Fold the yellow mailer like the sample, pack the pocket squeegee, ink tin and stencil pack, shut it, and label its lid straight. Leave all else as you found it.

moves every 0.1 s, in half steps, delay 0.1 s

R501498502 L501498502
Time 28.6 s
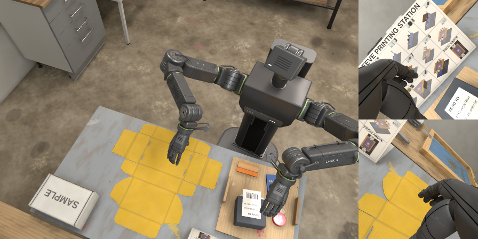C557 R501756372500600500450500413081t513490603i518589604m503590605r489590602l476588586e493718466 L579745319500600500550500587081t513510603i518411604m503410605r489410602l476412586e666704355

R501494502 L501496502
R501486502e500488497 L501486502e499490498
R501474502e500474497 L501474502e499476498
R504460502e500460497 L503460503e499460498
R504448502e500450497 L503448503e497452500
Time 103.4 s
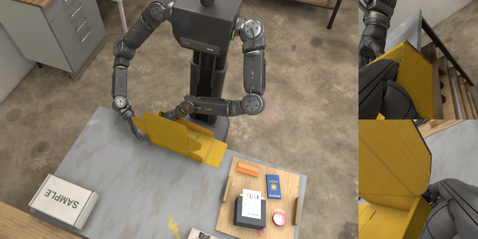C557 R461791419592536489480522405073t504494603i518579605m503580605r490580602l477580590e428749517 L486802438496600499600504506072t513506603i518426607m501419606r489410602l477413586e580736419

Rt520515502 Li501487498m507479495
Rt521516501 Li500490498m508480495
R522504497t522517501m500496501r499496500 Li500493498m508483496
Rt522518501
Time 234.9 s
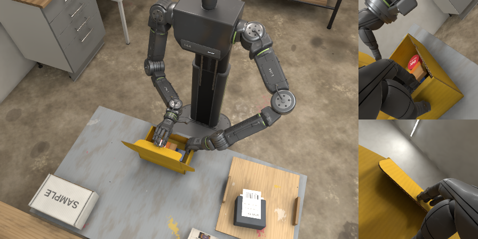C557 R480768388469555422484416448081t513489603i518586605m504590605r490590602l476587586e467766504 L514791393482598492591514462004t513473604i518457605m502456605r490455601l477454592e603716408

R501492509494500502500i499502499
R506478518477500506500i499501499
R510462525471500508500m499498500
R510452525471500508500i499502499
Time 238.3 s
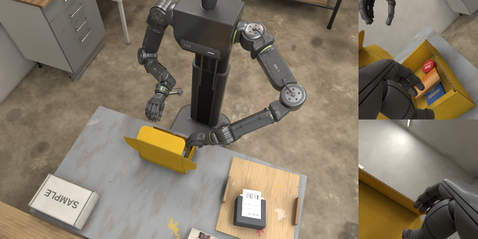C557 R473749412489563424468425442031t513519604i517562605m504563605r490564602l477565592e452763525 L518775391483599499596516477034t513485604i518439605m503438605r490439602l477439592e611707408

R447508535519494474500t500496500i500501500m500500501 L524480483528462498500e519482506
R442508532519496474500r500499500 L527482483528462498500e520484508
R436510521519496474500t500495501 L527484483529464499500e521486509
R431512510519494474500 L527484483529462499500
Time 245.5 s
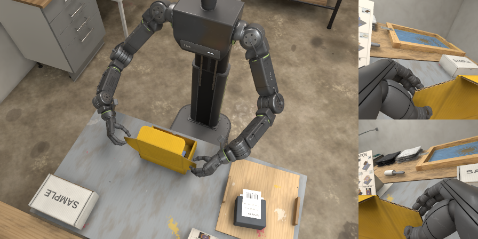C557 R440760393578553467461500408024t513521604i517558605m504557605r490557602l477559592e428744503 L514760362422553533539500592023t512478604i518443605m503442605r490442602l477439592e603747428

Rt500503500i500496500m500496500r500494500l500495500 Lt500496500i500505500m500505500r500504500
Rt500503500i500496500m500496500r500494500l500495500 Lt500496500i500505500m500505500r500504500l500505500
Rt500504500i500496500m500496500r500494500l500495500 Lt500496500i500505500m500505500r500504500l500505500
Rt500504500i500496500m500496500r500494500l500495500 Lt500496500i500505500m500505500r500504500l500505500
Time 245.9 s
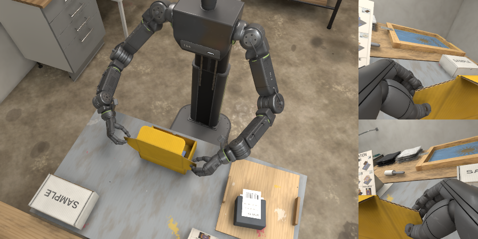C557 R440760393578553467461500408016t513524604i517554605m504552605r490550603l477554592e428744503 L514760362422553533539500592014t513474604i518448605m503448605r490446602l477444592e603747428

Rt500504500i500496500m500496500r500494499l500495500 Lt500496500i500506500m500505500r500504500l500505500
Rt500504500i500496500m500496500l500495500 Lt500496500i500506500m500505500r500504500l500505500
Rt500504500i500496500m500496500l500495500 Lt500496500i500506500m500505500r500504500l500506500
Rt500504500i500496500m500495500r500499500l500496500 Lt500495500m500504500r500504500l500506500
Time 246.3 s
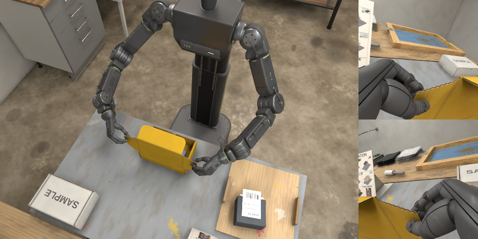C557 R440760393578553467461500408006t513529604i517548605m504547605r490543602l477547592e428744503 L514760362422553533539500592002t513469605i518455606m503455605r490452602l477451592e603747428

Rt499500500i500496500m500496500 Lt500497499m500500499r500507500l500507500
Ri500495500 Lt501492497i500504498m500501499r500508500l500506500
Rt500505499i500499500m500500499l500498500 Lt501488495i499505498
Rt501510497i500498498m500500499r500499499l500498500 Lt501486495i499505498m500502499r500502499
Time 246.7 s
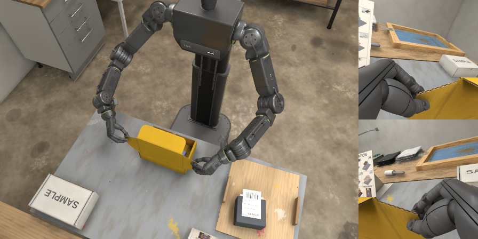C557 R440760393578553467461500408002t513529605i517544606m504543605r490543602l477544592e428744503 L514760362422553533539500592000t513470605i518458605m503456605r489458603l477459592e603747428

Rt501514495i500497497m500499498r500498499 Lr500502499
Rt501512496i500496498m500497499 Lt501487495
Ri500495498l500499500
Rm500496499r501497499 Lr501502499
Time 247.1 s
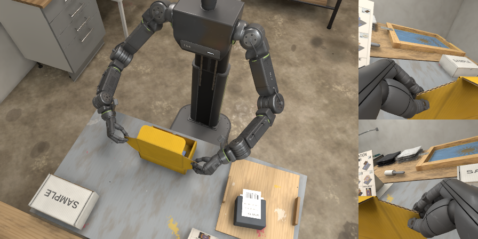C557 R440761393578553467461500408000t513532604i518544604m503544605r490543602l477541592e428744503 L514760362422553533539500592000t513469604i517458605m503457604r489459602l477460592e603747428

hold
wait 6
R504500509500508500500 L504500509500492500500
R509500523502524499500 L509500523500476500500
R516500533502536499500 L512500534500464500500
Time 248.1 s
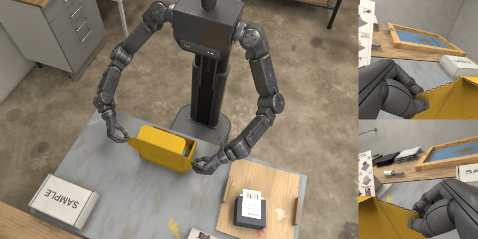C557 R440761394576553463457500410000t513532604i518544604m503544605r490543602l477541592e427744505 L514761362421553529534500594000t513469604i517458605m503457604r489458602l477460592e605747430

R521500534500542500500 L509500537500458500500
R522498528497544500500 L504498534500456500500
R524498520497544500500i499497499r500496498 L498498531500454503500i500503499
R527498518499544498500 L494498533500454503500
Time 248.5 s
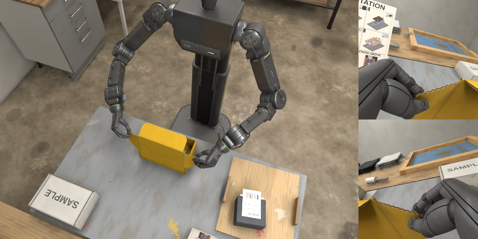C557 R443761398565554446436499423000t512532604i518543604m503544605r489544603l477541592e430749515 L516761367416554509510500599000t512469604i517458605m503457605r489457603l477460592e607753439

R534500520499546498500 L491500539500454503500
R538504527498546497500 L492504547500456503500
R546512534498544497500 L493512556500458503500t502489496i500506497r501503498
R549518539498542497500 L493518563500458503500e431548613
